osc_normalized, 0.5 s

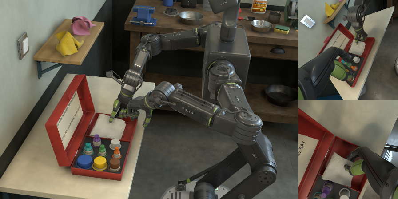R 483 145 903, 36 61 -71, -1 -76 -65, 1, tips 16 40 123, 23 57 125, 7 57 125, -10 43 56, -22 42 51. L 339 337 1053, 8 -5 -100, -78 62 -10, 40, tips 15 -19 124, 24 -74 125, 6 -75 125, -10 -40 66, -22 -39 60. Base. Camera 210 1626 1965, 6 -84 -53, -99 -10 5

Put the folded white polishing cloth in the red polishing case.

[0.001, -0.107, -0.074, -0.252, 0.004, 0.008, 1.00, 0.000, 0.000, 0.000, 0.000, 0.000, 0.000, 0.000, 0.000, 0.000, 0.000, 0.000, 0.000, 0.000, 0.000, 0.000, 0.000, 0.000, 0.000, 0.000, 0.000, 0.000, 0.17, 0.000, 0.000, 0.000, 0.000, 0.000, 0.000, 0.000, 0.000, 0.000, 0.000, 0.000, 0.000, 0.000, 0.000, 0.000, 0.000, 0.000, 0.000]
